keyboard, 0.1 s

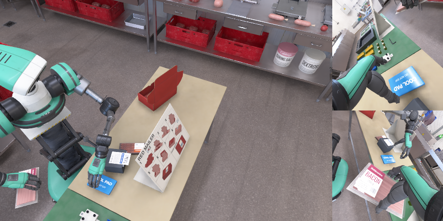R -671 1135 470, -1 100 0, 95 1 30, 96, tips 16 -15 122, 21 96 126, 4 96 125, -13 96 122, -28 90 109. L -353 1186 549, -1 100 0, 39 0 92, 96, tips 15 16 121, 21 -108 123, 4 -110 124, -12 -111 119, -28 -108 100. Base. Camera 2119, 1 77 64, 100 -1 0

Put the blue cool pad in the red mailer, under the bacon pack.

R> x15 L> a1 f19 s1
